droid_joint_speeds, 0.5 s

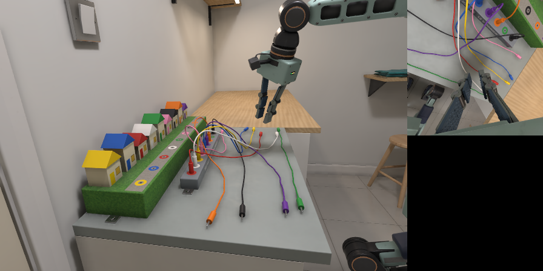R joints -3 10 -5 83 -16 75 -48, 534 -86 126, 21 -29 -93, 72 -60 35, 21. Torso joints 44. Base. Camera 559 659 303, 21 -93 -31, -98 -21 -5

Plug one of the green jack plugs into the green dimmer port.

[0.11, -0.04, -0.07, 0.29, -0.57, 0.00, -0.86, 0.85, 0.000, 0.000, 0.000, 0.000]
